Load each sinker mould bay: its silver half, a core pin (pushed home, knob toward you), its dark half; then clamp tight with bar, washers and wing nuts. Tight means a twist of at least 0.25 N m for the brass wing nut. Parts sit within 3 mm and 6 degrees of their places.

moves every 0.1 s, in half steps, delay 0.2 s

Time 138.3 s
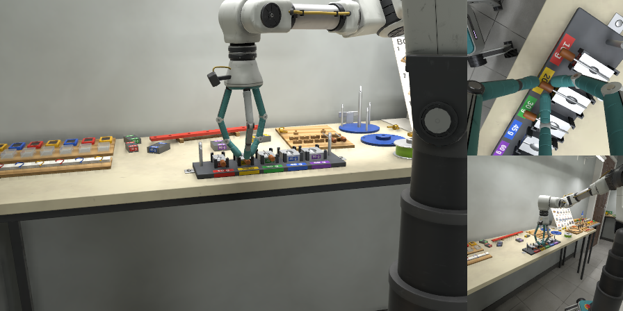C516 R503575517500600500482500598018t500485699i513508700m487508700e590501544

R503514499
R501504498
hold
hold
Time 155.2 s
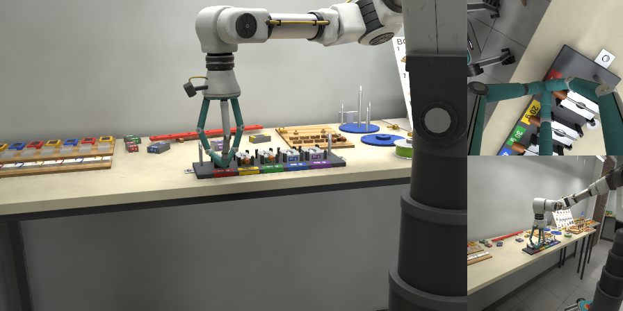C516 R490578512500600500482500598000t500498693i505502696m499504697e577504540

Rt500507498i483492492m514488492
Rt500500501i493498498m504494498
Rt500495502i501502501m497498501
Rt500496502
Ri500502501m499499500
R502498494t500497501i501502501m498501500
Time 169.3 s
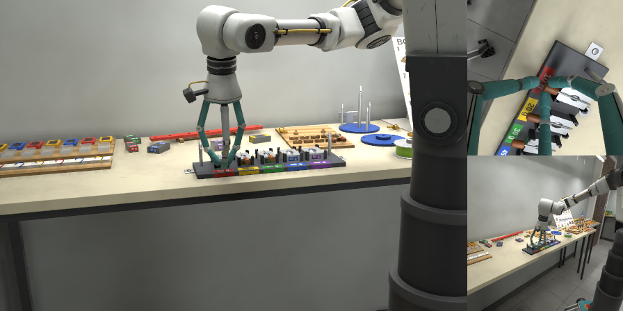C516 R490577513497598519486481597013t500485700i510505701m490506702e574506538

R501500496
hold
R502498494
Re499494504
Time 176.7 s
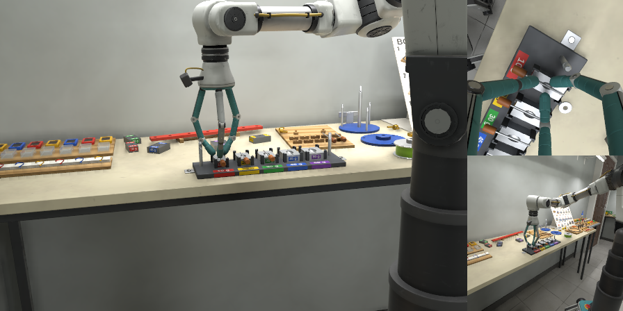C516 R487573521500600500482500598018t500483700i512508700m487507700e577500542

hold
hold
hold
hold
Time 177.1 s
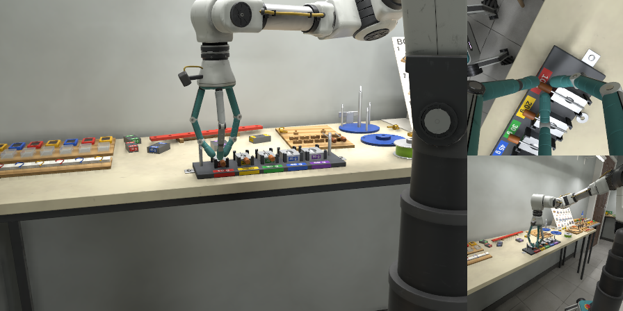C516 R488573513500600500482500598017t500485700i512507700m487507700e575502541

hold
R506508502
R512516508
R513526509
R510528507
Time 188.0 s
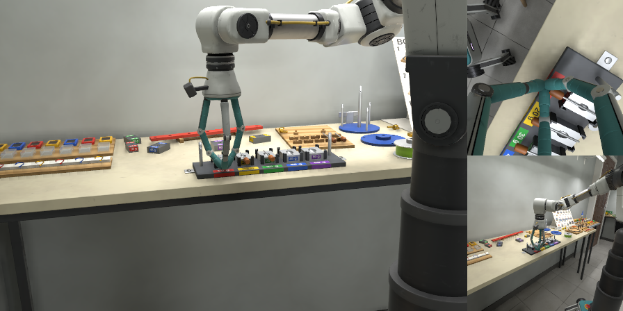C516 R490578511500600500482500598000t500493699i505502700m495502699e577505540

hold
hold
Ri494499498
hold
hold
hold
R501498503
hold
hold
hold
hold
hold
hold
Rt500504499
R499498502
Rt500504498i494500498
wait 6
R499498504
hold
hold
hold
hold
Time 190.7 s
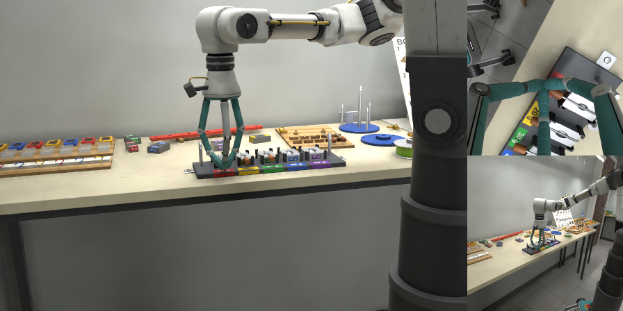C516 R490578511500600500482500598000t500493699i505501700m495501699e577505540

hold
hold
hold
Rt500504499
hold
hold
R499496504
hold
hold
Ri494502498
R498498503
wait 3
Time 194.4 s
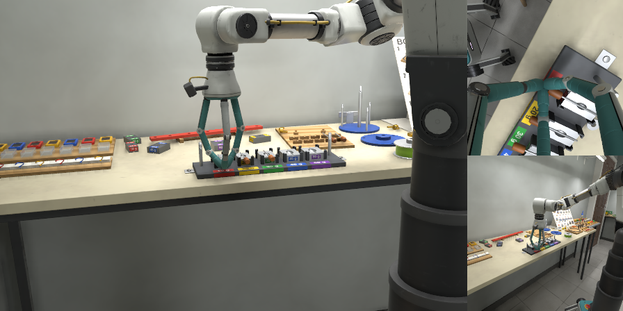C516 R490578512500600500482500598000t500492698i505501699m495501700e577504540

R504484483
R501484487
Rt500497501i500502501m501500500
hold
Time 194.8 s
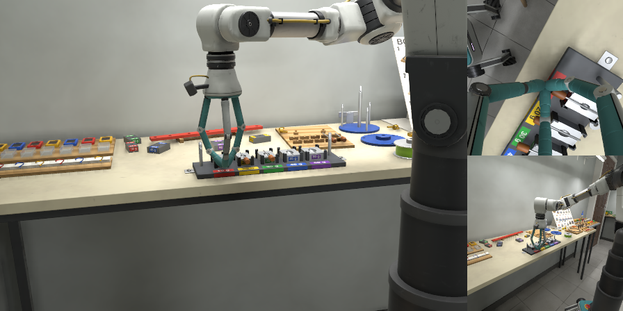C516 R491577510500600500482500598000t500494698i505503699m495503699e577504540

hold
Rt500501500m502500500
hold
R499496497t500496500i505504500m495504500
R499490497t500491501i509506500m491506500
R506482499m492505500
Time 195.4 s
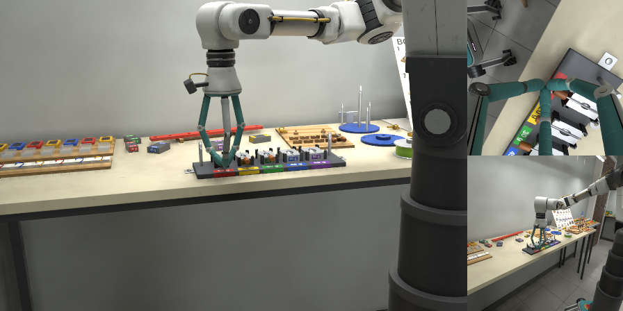C516 R490576509500600500482500598004t500491699i507506700m494504700e577504540

R524478506t500497500i504502500
R551478517i500499500
R590482530
R620488540m500499500
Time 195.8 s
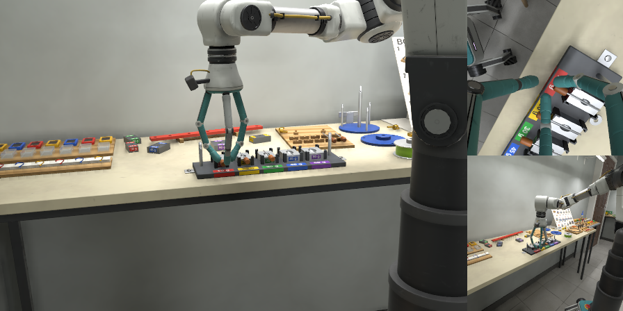C516 R493574510500600500482500598021t500484699i514511700m486509700e579503542

R624494540i500499499
R609496535t500501500
R571496522
Ri500499500
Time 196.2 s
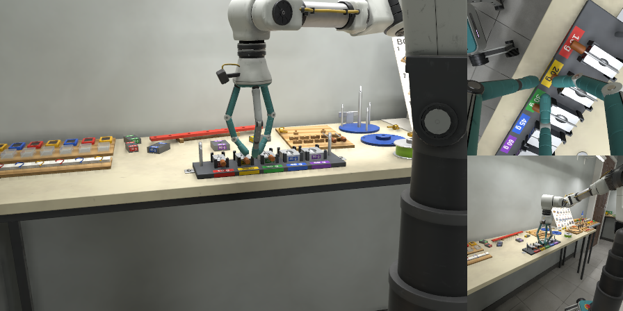C516 R511573517499600500482500598019t500484699i513509699m486508700e598499545

hold
hold
hold
hold
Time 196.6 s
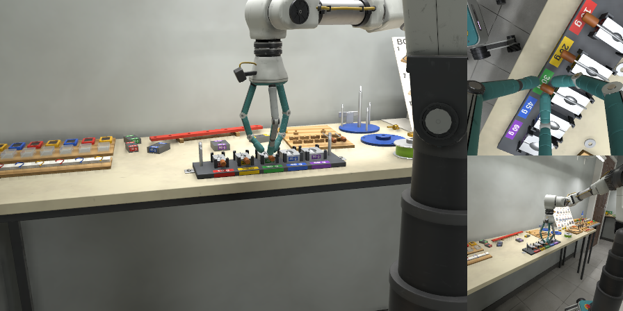C516 R515572518500600500482500598019t500485699i514508699m486508700e602498546

hold
R508508503
R512516508
R513526509e519496500
R510528507
R505522503
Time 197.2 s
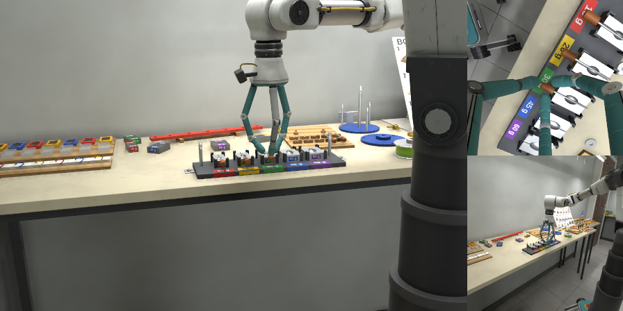C516 R516574519500600500482500598019t500485699i514508699m486508700e604498546

R503512499
hold
hold
hold
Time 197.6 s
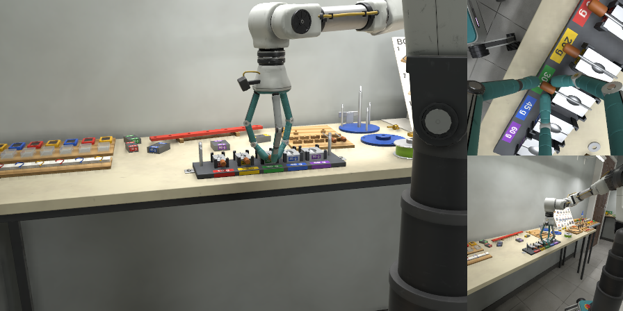C516 R517577520500600500482500598018t500485699i514508699m486508700e605498545

Ri497498501m504498500
hold
Ri497498501m504498500
Ri495498500m504497500
hold
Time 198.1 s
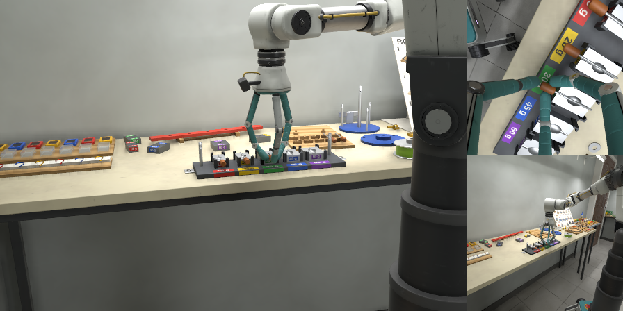C516 R517577520500600500482500598015t500485699i512506701m489506700e605498545

Ri493498498m505497499
Ri492497497m507497498
Rm508497497
Ri492498497m509498497
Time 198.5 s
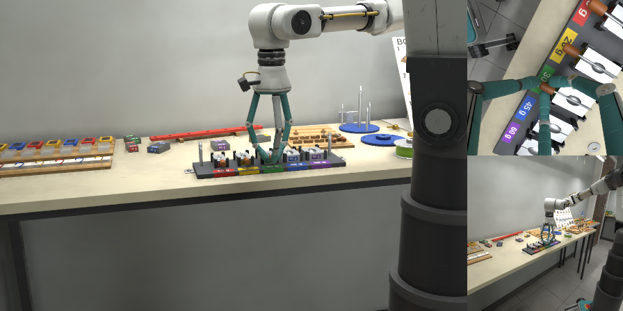C516 R517577520500600500482500598013t500485699i510505701m489505701e605498545

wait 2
R501498496
hold
R500498493
hold
R500498493
hold
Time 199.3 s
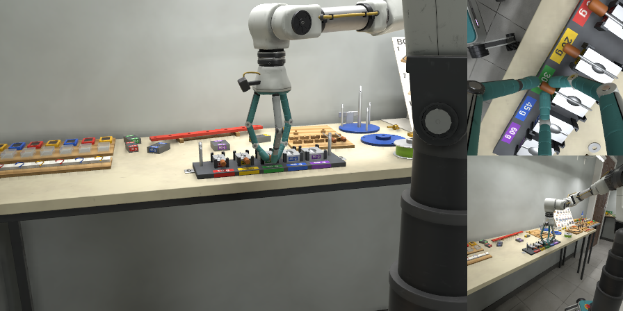C516 R517577520500600500482500598013t500485699i511506701m490506701e605498545

R502498494
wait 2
R501498496i496498499m504498499
R499498497i500499500m500499500
Rt500499500i501500500m499500500
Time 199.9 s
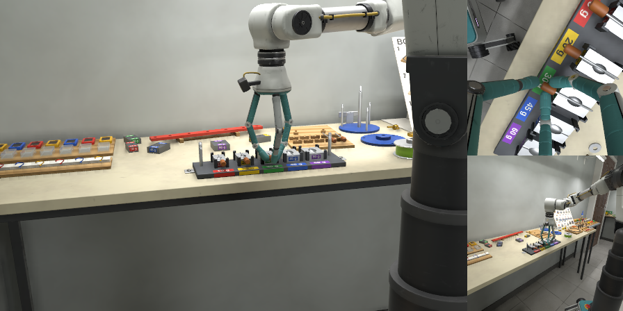C516 R517578520500600500482500598014t500485699i511507701m490506701e605498545

Rt500498500i501501500m499501500
R500492500t500497500i502502500m498502500
R500488500t500499500
R499478502t500501500
R498470503t500502500i501501499m498501499
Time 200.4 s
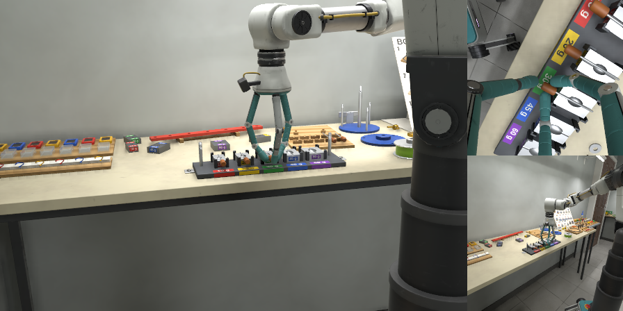C516 R517577519500600500482500598019t500482699i513508701m488508701e605498545

R498474503i500500499
Rm499500499
R501492498m500499499
Rm501499499
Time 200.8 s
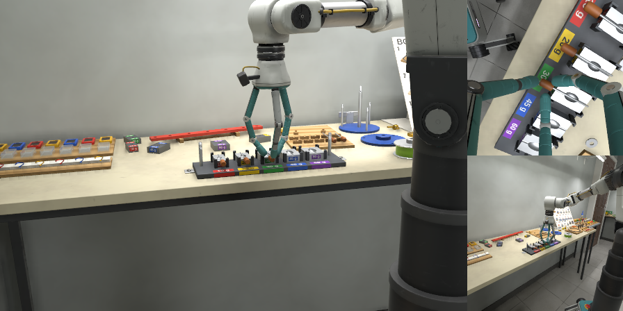C516 R517574520500600500482500598020t500484699i514508700m486509700e605496546

hold
hold
R496496521t500505500i494496499m504498500
R492496545
R487498568t500505500i495497499m504498500
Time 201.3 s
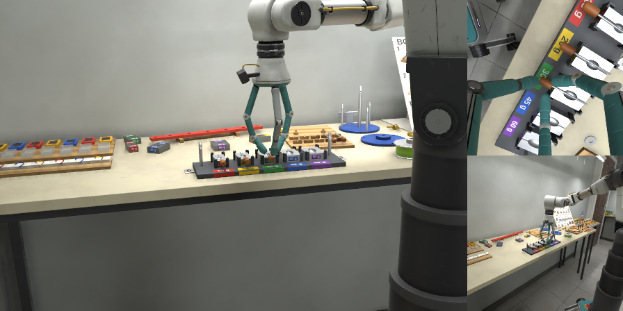C516 R517573520500600500482500598019t500485699i514508700m487507699e605496546

R486502577t500505500i496497500m504498500
R488506566t500505500i496498500m504498500
R492510549t500505500i496498500m504498500
R494510527t500505500i496498500m504498500
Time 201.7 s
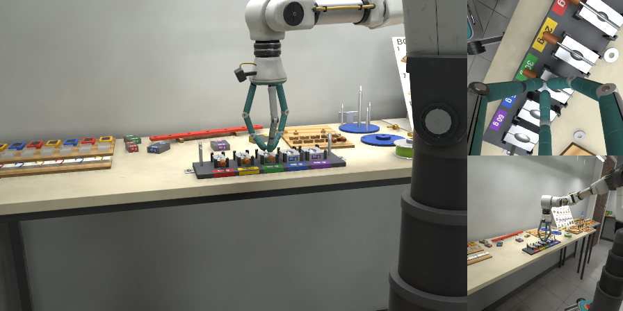C516 R515574532500600500482500598002t500493699i506503699m493504699e605495547

R497510512t500504500m504497500
R498512503t500505498i494496497m506496497
R501514498t500506498i492495497m507495497
R501516498t500506498
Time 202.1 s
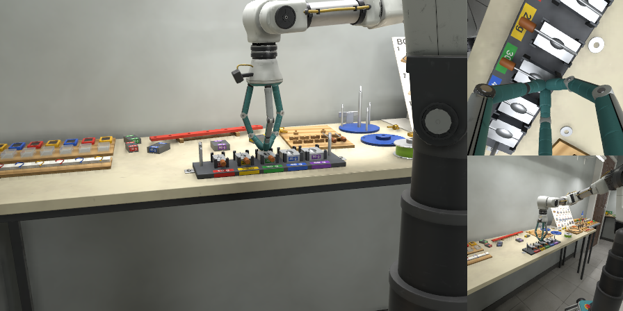C516 R514575535500600500482500598000t500495700i505504701m494504700e605495547

R502516497t500512496i485491494m514491494
R501520498t500527487i467480480m533481481
R501524498t500542476i449470462m551470463
Rt500544474i447468458m554469459
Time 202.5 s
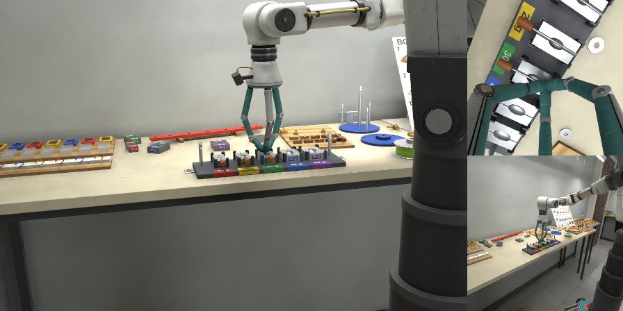C516 R514576535499600500482500598000t500496699i504504700m495503700e605495547

Rt500539478i452471465m549472465
Rt500533483i458474472m543475472
Rt500529486i463477477m538479477
Rt500524489i469480482m532482482
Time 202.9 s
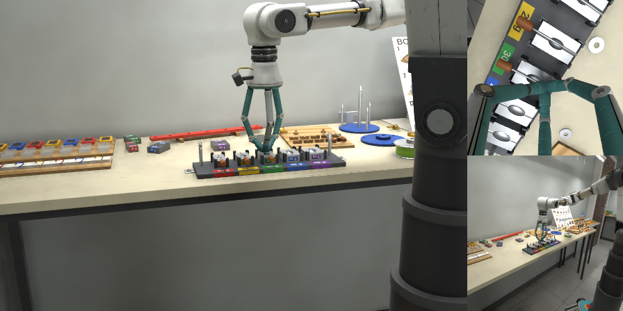C516 R514577535499600501482499598000t500498698i503503699m495502699e605495546

Rt500519492i475484487m526486487
R501520498t500516494i479486490m522488490
R501512496t500510496i486490493m516492493
R501502496t500497500i500498498m502499498
R501492496t500489501i509503500m493505500
R501480496t500488502i510504501m492505501
R507462500t500488502m494504501
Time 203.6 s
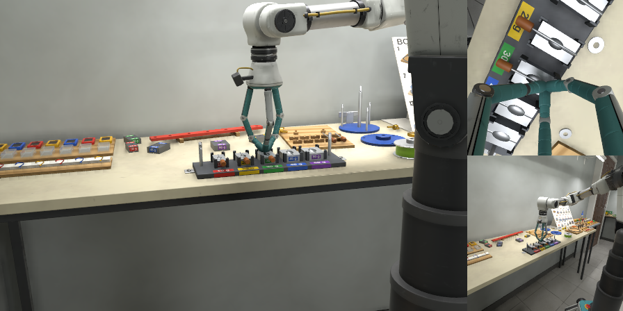C516 R514577536500600500482500598000t500496698i504504699m494503699e605495546

R517448506t500492502e522466510
R547448530500502500500t500499500
R578460553500504500500t500502500
R607474574500506500500
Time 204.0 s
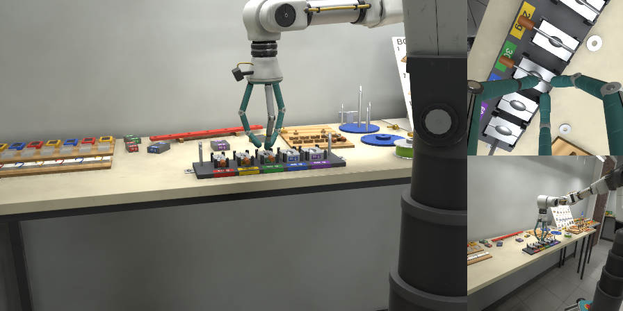C516 R515572536500600500482500598019t500482700i513508700m487507699e607492548

R621484586501506498500
R628492590501506498500t500501500
R627498592501506498500
R623508589500508500500
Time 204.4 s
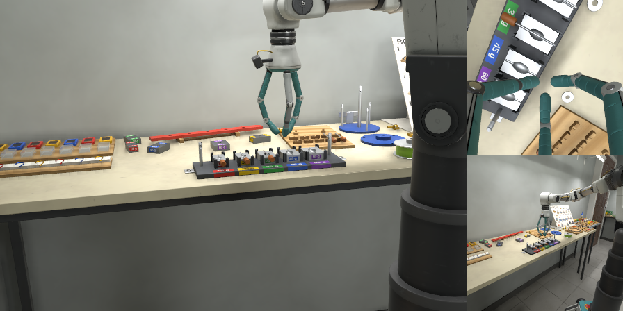C516 R530568548500600500485500599018t500484700i513508700m487507699e624483547

R618516583
R599518571500506500500
R578516556
R549510534
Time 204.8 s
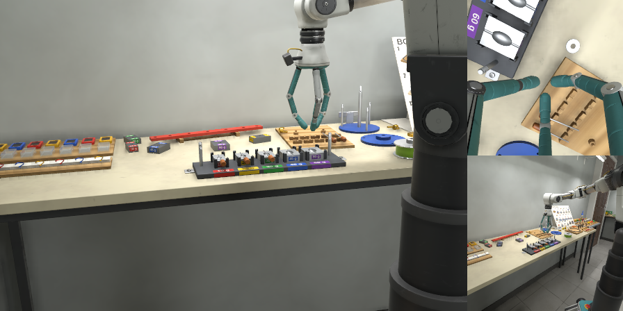C516 R549569561500600500488500599017t500485700i513508700m487508699e638475543

R527504517
hold
hold
hold
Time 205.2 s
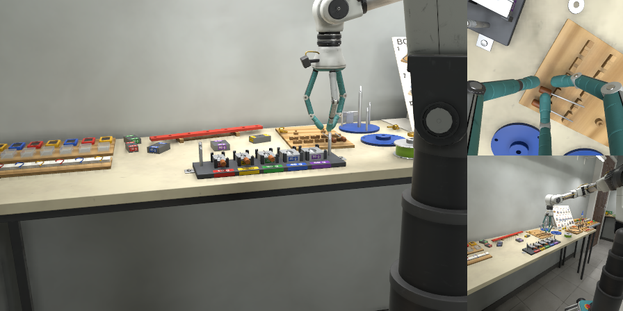C516 R557571567500600500489500599017t500485700i513508700m487508699e642473542

hold
R511508502500494500500
R519520508500488500500
R526532512500484500500
R524538511500484500500
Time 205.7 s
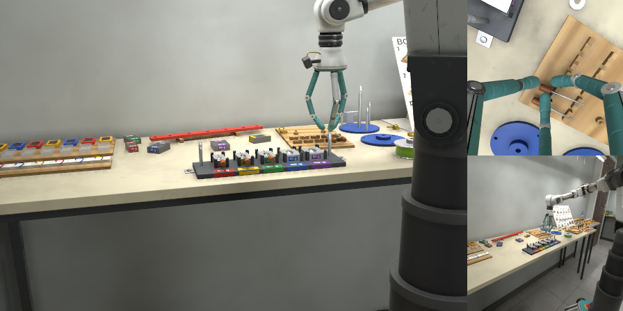C516 R559573568500600500486500599017t500485700i513508700m487508699e642472542

R517540506
R509538501
R503526499
hold
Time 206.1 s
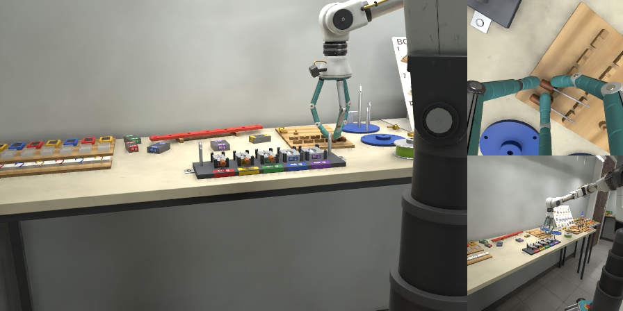C516 R562579570500600500481501598017t500485700i513508700m487508699e643473541

hold
R501500496
hold
hold
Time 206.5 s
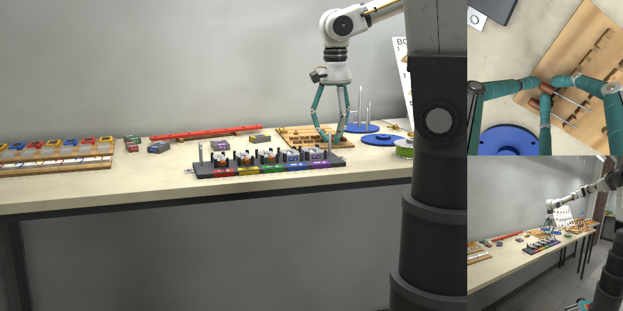C516 R562581570500600500480500598017t500485700i513508700m487508699e642474541

hold
Ri498499500m501499500
Ri497498501m503498501
hold
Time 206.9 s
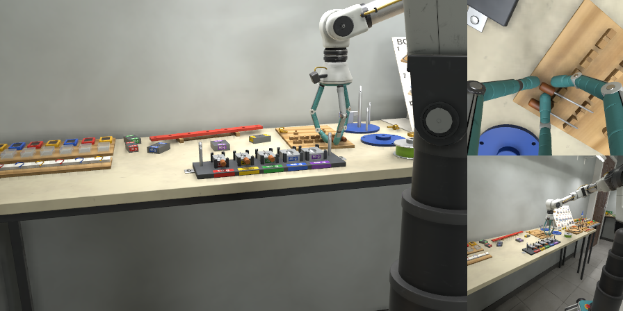C516 R562581570500600500480500598016t500485700i512507700m488507699e642474541

Ri496498500m504498500
Ri494497499m505498500
Ri493497498m506498499
Ri492497498m507498499
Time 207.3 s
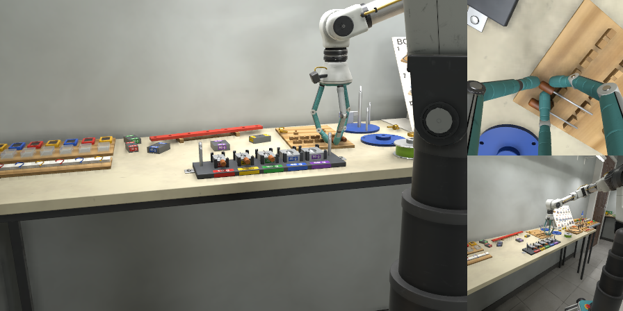C516 R562581570500600500480500598014t500485700i511506701m489505701e642474541

Ri491498497m509498497
Ri491499497m509499497
Ri490500497
hold
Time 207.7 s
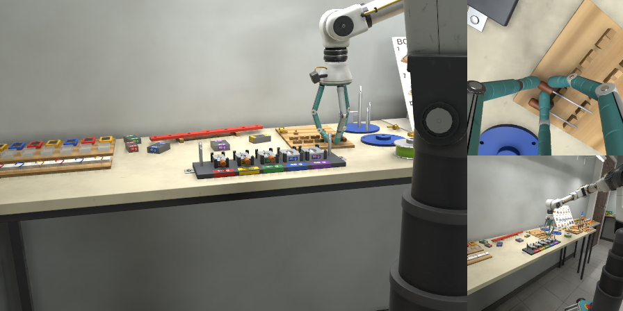C516 R562581570500600500480500598012t500485700i510505701m490505701e642474541

hold
R501470498
R497444493
R483420467
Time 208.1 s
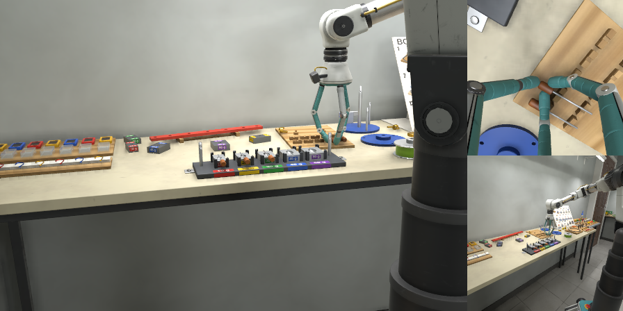C516 R562580570500600500480500598013t500485700i510505701m489505701e642474541

R468412432
R449412398
R440422373500502500500
R429442356e469512515
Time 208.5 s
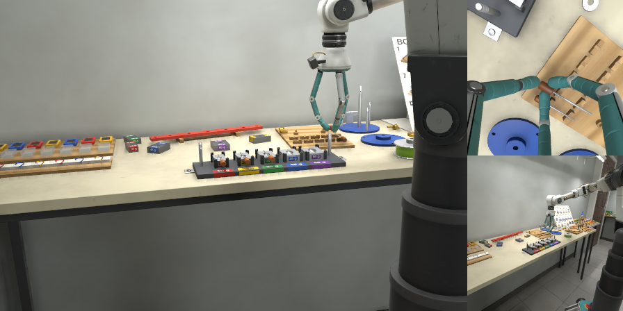C516 R558568563500600500481500598013t500485700i510505701m489505701e644471541

R425464347500502500500
R423492343500502500500
R423514343
R427536348500502500500
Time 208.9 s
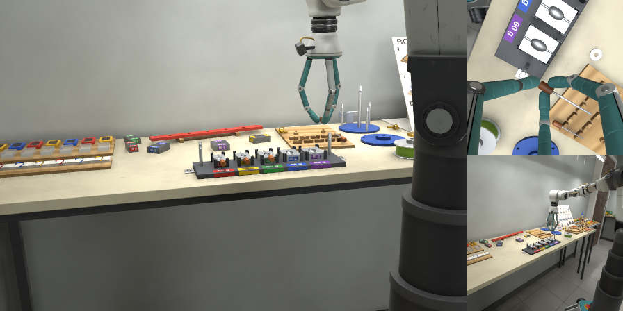C516 R547562541500600500481500598013t500485700i510505701m489505701e637475544

R432550358
R448562392498502499500
R468564429
R483550463499502502500
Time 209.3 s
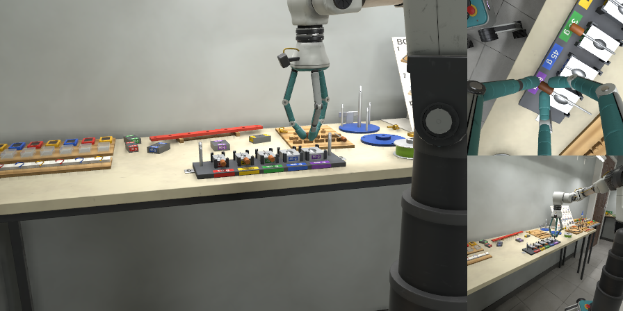C516 R536568519500600500482500598013t500485700i510505701m489505701e622488546

hold
hold
R500502496500500500500
hold
